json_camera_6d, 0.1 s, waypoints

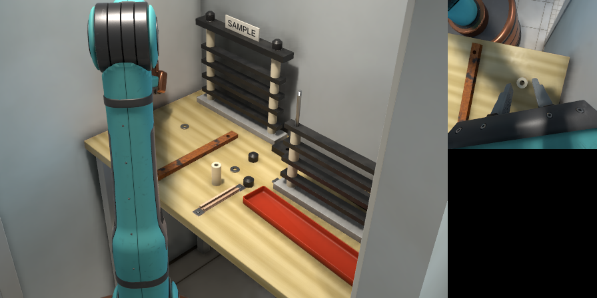R -253 -91 1621, -14 96 26, -93 -22 31, 41. Camera 945, 0 -82 -57
{"arm": {"position": [-0.253, -0.091, 1.621], "rotation": [-0.351, 0.200, -0.915, -0.927, -0.216, 0.308], "gripper": 0.041}}

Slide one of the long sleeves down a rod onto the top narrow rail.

{"arm": {"position": [-0.253, -0.090, 1.622], "rotation": [-0.350, 0.200, -0.915, -0.927, -0.217, 0.307], "gripper": 0.041}}
